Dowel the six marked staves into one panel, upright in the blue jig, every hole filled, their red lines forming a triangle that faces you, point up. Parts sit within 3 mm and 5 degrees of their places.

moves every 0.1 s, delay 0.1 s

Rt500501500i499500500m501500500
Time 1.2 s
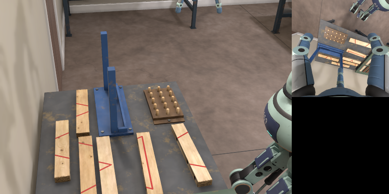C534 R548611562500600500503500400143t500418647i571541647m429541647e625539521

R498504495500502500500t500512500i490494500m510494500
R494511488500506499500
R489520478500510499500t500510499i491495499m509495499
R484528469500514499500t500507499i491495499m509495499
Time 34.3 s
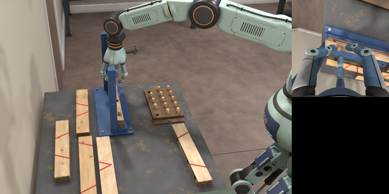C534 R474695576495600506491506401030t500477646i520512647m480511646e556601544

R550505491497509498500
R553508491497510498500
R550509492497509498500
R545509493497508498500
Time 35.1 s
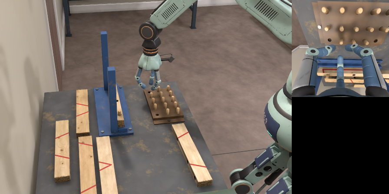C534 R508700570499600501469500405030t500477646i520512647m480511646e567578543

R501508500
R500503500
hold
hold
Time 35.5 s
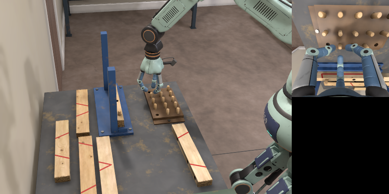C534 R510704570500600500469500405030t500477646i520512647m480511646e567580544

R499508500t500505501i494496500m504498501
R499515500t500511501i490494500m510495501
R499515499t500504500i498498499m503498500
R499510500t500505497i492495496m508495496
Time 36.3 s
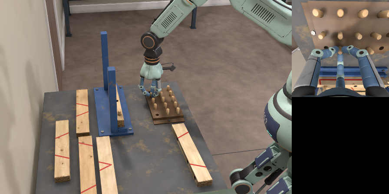C534 R509710570500600500469500405009t500487646i510506646m490506646e564584545

R500491500
R498482498
R489480493
R478482486
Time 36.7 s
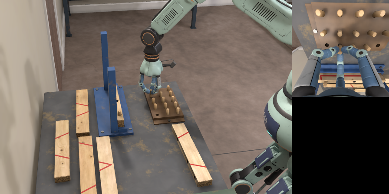C534 R507704568500600500469500405007t500488646i509506645m491506645e566581543

R465482477
R455481471
R450480468
R453482470
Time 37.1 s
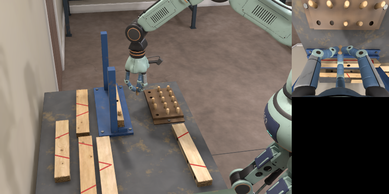C534 R492697558500600500469500405007t500488646i509506645m491506645e563584539

R461487475
R469493480
R481501488
R491507495
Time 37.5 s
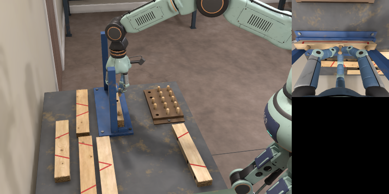C534 R477692548500600500469500405007t500488646i509506645m491506645e556594533

R497506498
hold
hold
hold
R498504501t500509495i490493493m511493493
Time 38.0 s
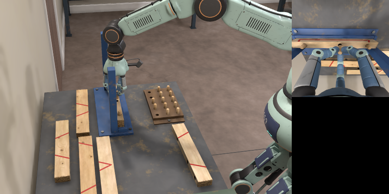C534 R475694547500600500469500405007t500488646i509506645m491506645e555597532

R497507501t500507496i492494495m509495494
R498509500t500506497i493495496m508495496
R499509500i493496496m507496496
R500509500t500506498i494497497m506496497
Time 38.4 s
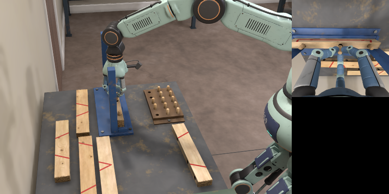C534 R475696547500600500469500405007t500488646i510505645m490506645e554600533

R500509500t500505498i495497497
R500508500m505497497
R500508500
hold
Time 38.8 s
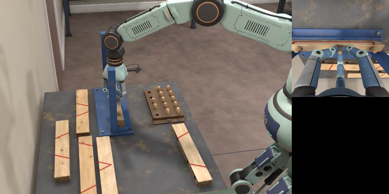C534 R475700547500600500469500405008t500488646i510506645m490506646e553602533

hold
Rt500504498i495497498
hold
Rt500503498i497498498m504498498
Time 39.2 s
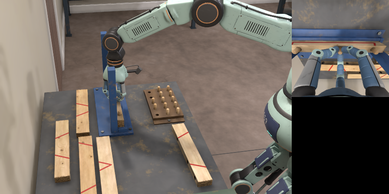C534 R475701547500600500469500405008t500488646i510506645m490506645e553602533

Rt500501499i499499499m501499499
Rt500499500i501500500m499500500
Rt500497500i503502500m497502500
Rt500495500i504503500m496503500
Rt500483500i515509500m485509500
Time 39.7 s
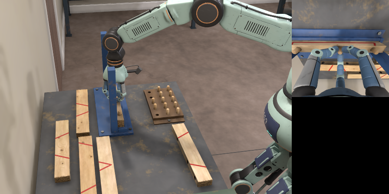C534 R475701547500600500469500405012t500486646i512506646m489507646e553602533

Rt500473501i524514501m476513501
Rt500471501i527515501m473515501
hold
hold
